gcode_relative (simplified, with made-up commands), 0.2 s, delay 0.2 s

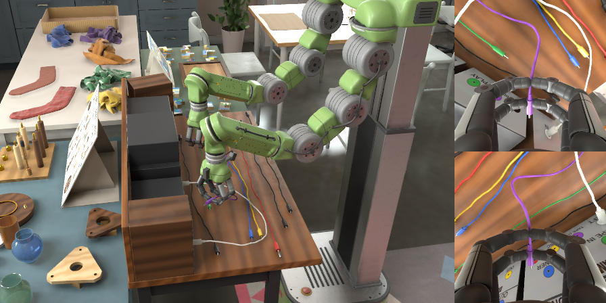R 554 -53 101, 0 0 -100, 57 82 0, 0, tips 18 -8 131, 18 6 131, -18 10 129, -18 -11 129. L 548 279 100, 0 0 -100, -62 78 0, 0, tips 19 8 131, 18 -6 131, -18 -10 129, -18 10 129. Base. Camera 735 1472 1022, -15 -84 -53, -98 18 1

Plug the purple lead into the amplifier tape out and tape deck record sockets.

T1 G91 G1 X0.0 Y23.5 Z-2.4 A0.1 B-0.2 C7.2 S0.0
T2 G91 G1 X1.4 Y-10.1 Z-7.9 A-0.1 B-0.1 C-8.3 S0.0
